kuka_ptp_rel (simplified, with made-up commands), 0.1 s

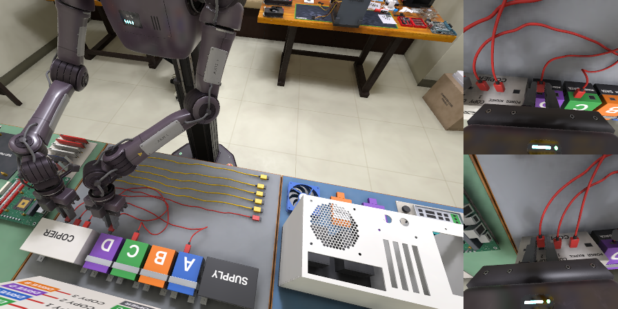R joints 27 16 -24 63 -40 -59 54, 602 -183 813, 29 2 -96, -8 100 0, 16. L joints 29 -3 -46 57 -1 -65 51, 586 -22 813, 39 3 -92, -9 100 0, 16. Torso joints 839. Base. Camera 688 423 1540, -55 -16 -82, -29 96 1

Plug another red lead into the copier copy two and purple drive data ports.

R: PTP_REL {A1 0.53, A2 -0.23, A3 -0.07, A4 -0.75, A5 0.16, A6 0.12, A7 -0.27}
R: GRIP(0.0)
L: PTP_REL {A1 0.56, A2 -0.39, A3 0.32, A4 -1.02, A5 -0.17, A6 0.34, A7 -0.15}
L: GRIP(0.0)
